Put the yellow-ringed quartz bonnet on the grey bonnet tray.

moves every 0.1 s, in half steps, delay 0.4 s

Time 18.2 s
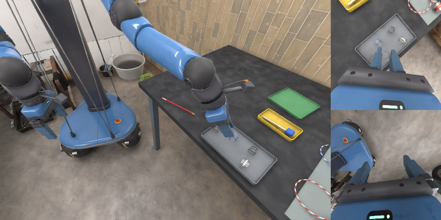C547 R397621335501600499509499400094e340569392 L548608319553584486475500403024e466546387

hold
R500502500 L498500502
hold
R500500500 L500502500
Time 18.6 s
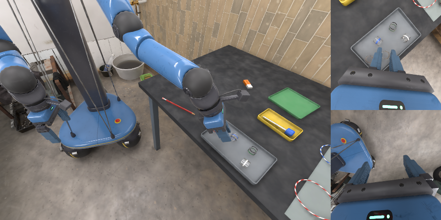C547 R397625335501600499509499400094e340574392 L548613319553584486475500403024e466551387

L500510500
L500518500
L500526500500498498500
L500532500
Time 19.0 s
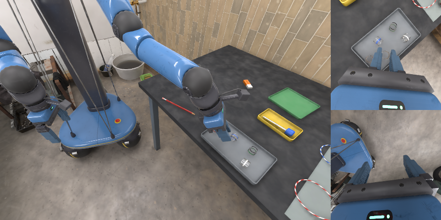C547 R397625335501600499509499400094e340574392 L548613319553584486475500403024e466551387

L498528500500500500500
L500518500
L500512500
L500510502
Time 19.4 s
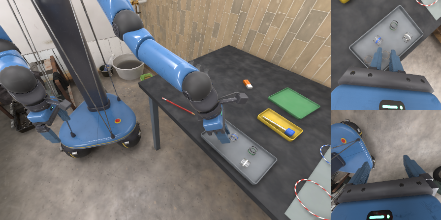C547 R397625335501600499509499400094e340574392 L548617319553584487476500403024e466549386

hold
hold
L502502500500500500500
hold
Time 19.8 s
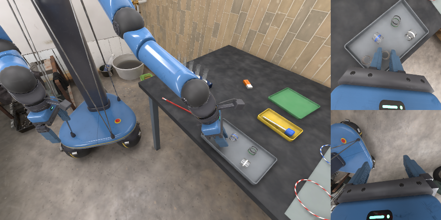C547 R397625335501600499509499400094e340574392 L548621319553583487476500403024e467548385

hold
hold
hold
L500500500
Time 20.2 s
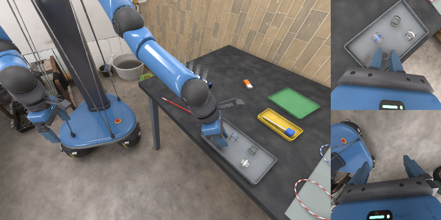C547 R397625335501600499509499400094e340574392 L548621319554583486476500403024e467548385

hold
hold
hold
L500500500500500500508
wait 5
L500496500
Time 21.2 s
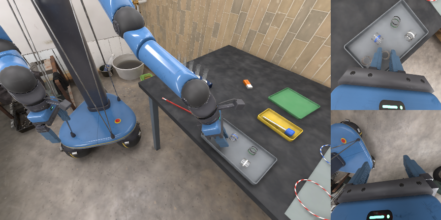C547 R397625335501600499509499400094e340574392 L548621319554583486476500403025e467548385

L498488502
L496476504502500502500
L496456502
L492436502500500500500
L478424506
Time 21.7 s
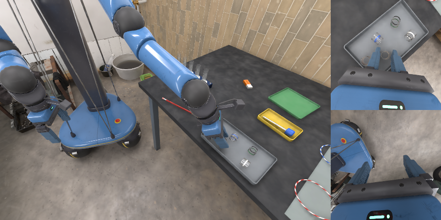C547 R397625335501600499509499400094e340574392 L548620319554583486476500403032e467548386

L466422508
L460430510
L462444512
L472462508
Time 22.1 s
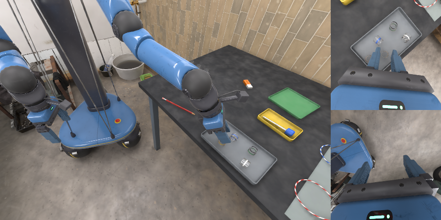C547 R397625335501600499509499400094e340574392 L546609320553584487476500403032e463554389

L484476504
L492490502
hold
hold
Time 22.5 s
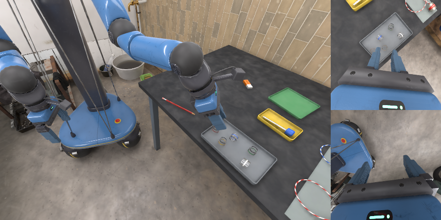C547 R397625335501600499509499400094e340574392 L538595322553584486476500403032e458559392

hold
hold
hold
hold
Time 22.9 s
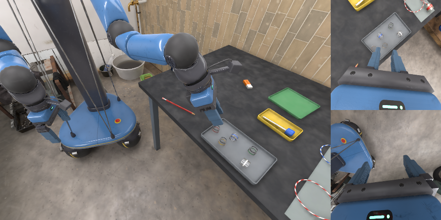C547 R397625335501600499509499400094e340574392 L537593322553584487476500403032e458559392

hold
hold
hold
hold
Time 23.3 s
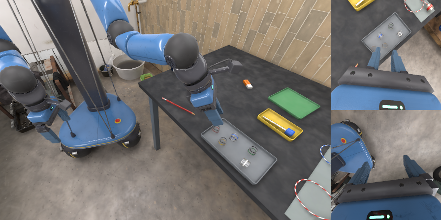C547 R397625335501600499509499400094e340574392 L537593322553584487476500403032e458559392

hold
hold
hold
hold
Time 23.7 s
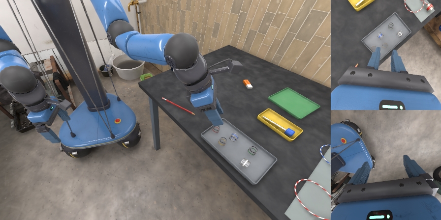C547 R397625335501600499509499400094e340574392 L537593322553584487476500403032e458559392

done
